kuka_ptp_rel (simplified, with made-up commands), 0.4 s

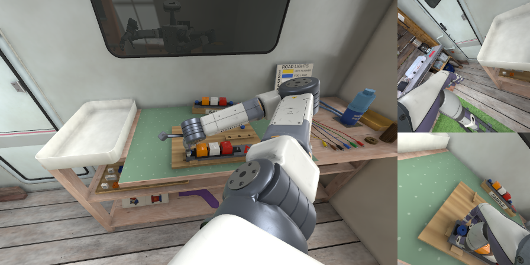R joints 40 98 -61 132 41 -75 102, 388 -468 55, 1 -1 -100, 62 -78 1, 16, tips 16 24 124, 16 65 126, 6 45 70, -10 42 62, -22 41 56. L joints 89 14 -68 86 53 -97 62, 625 2 258, 0 0 -100, -100 0 0, 96, tips 15 12 123, 21 -106 124, 4 -106 125, -13 -107 122, -28 -104 102. Torso joints 649. Base. Head -59 39. Camera 95 -73 553, 40 -67 -63, -86 -52 0

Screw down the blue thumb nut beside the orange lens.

R: GRIP(4.0)
R: SET_thumb({thumb_x -13.0, thumb_y 9.9, thumb_z -0.3})
R: SET_index({index_x 13.3, index_y -8.8, index_z -0.4})
